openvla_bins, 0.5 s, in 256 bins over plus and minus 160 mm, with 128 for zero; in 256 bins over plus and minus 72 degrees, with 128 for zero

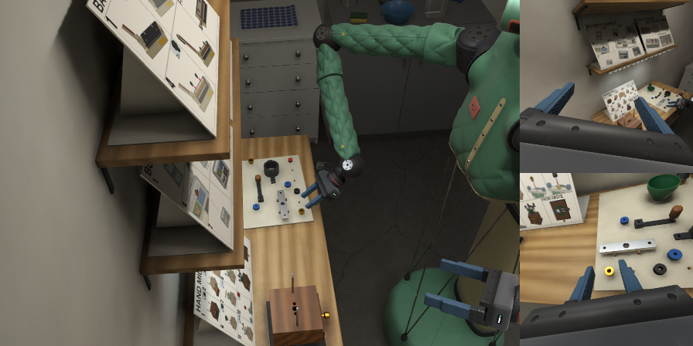R 173 100 1866, -73 59 34, -24 -69 68, 44. L 326 197 917, -86 -19 47, 51 -35 79, 110. Base. Camera 1495, -5 -70 -72

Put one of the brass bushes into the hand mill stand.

119 147 144 128 128 128 101 128 128 128 128 128 128 255 128 128 128
